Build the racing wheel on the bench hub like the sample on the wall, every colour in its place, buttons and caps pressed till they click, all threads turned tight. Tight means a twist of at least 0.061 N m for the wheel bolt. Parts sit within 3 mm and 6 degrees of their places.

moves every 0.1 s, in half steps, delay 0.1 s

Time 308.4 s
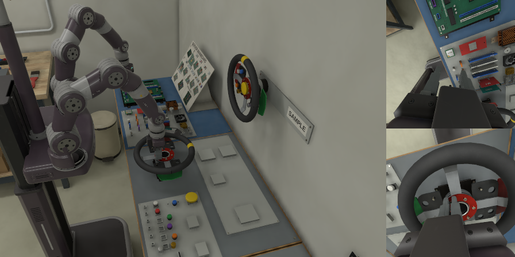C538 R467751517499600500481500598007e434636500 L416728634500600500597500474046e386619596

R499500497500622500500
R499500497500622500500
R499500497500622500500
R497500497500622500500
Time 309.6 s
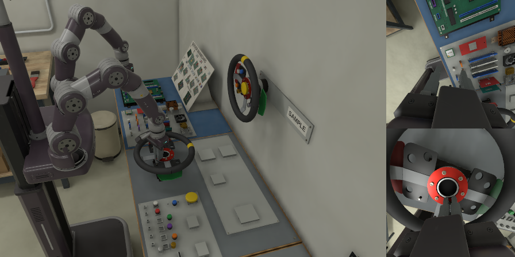C538 R467751517500600500553500415007e434636500 L416728634500600500597500474046e386619596

R495500496500622500500
R495500496499624502500
R495500496501624503500
R495500496501624503500
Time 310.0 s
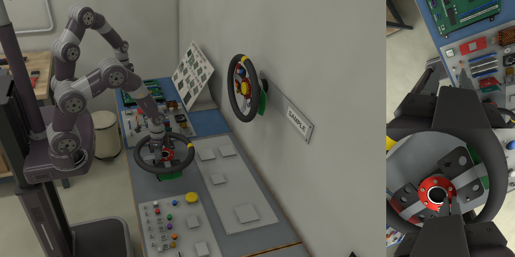C538 R467751517500600500478500402007e434636500 L416728634500600500597500474046e386619596

R496500498499624502500
R496500498499624502500
R496500498500622500500
R496498498500622500500
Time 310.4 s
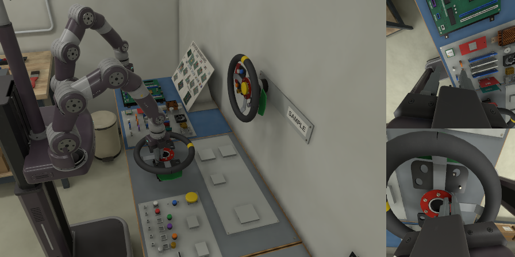C538 R467751517500600500410499456007e434636500 L416728634500600500597500474046e386619596

R496498498500624500500
R496500498500624500500
R496498498500624500500
R496498498500616500500
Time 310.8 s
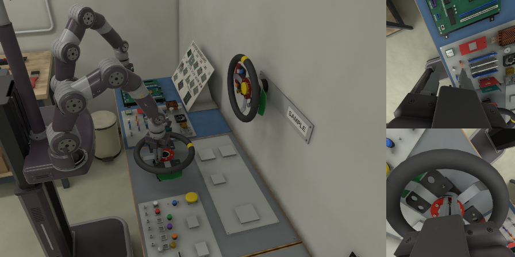C538 R467751517500600499409500542007e434636500 L416728634500600500597500474046e386619596

R498498499500574500500
hold
R499498497500504500500
hold
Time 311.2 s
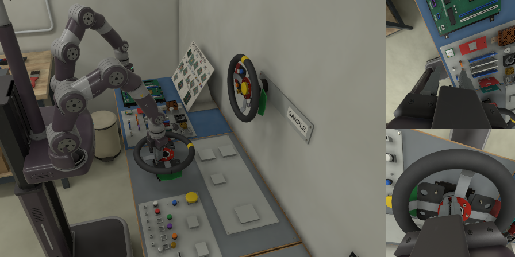C538 R467751517500600499436500577007e434636500 L416728634500600500597500474046e386619596

R499498497500492500510
R499498497500450500508
R499498497500406500500
R498498499500382500500
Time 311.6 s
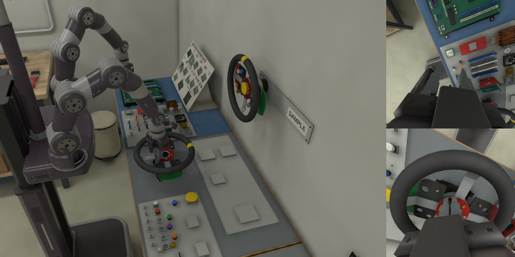C538 R467751517500600499414500551007e434636500 L416728634500600500597500474046e386619596

R498498499500376500500
R496500498502376501500
R497500497502376501500
R499500497500376500500
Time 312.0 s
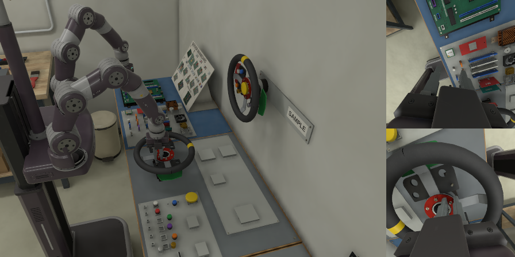C538 R467751517499600500403499476015e434636500 L416728634500600500597500474046e386619596

R501498498501376498500
R498498499500376500500
R498498499500376500500
R499498497500376500500
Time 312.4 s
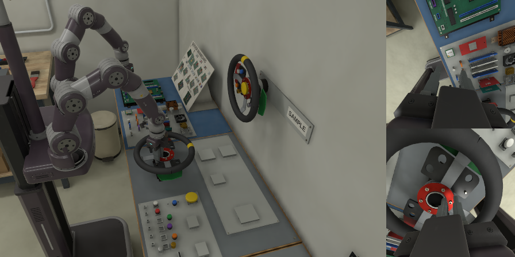C538 R467751517500600499459499409015e434636500 L416728634500600500597500474046e386619596

R499498497500376500500
R499500497500376500500
R498500499500376500500
R499498497501376498500
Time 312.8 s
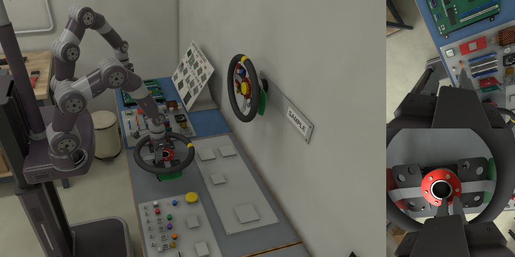C538 R467751517499600499555500417015e434636500 L416728634500600500597500474046e386619596

R499498497501376498500
R499498497500376500500
R498500499500376500500
R498500499500376500500
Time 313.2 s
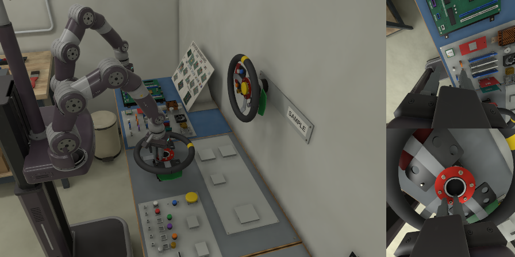C538 R467751517500600500600500491015e434636500 L416728634500600500597500474046e386619596

R499498497500376500500
R499498497500376500500
R499498497501376498500
R498500499501376498500
